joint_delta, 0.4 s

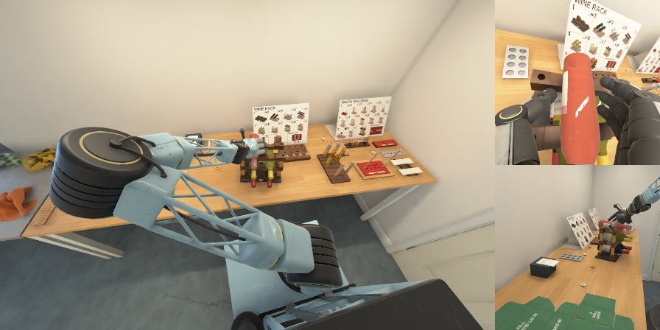R joints -72 54 -68 136 -13 -12 143, 664 -7 245, 64 -47 -62, -31 -88 35, 78, tips 0 -51 175, 30 48 178, 0 51 178, -30 51 178. Torso joints 577. Base. Camera 14 186 922, 61 -14 -78, -23 -97 0

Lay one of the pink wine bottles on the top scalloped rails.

R501500500500500500500501t500498500i500500500m500499500r500498500
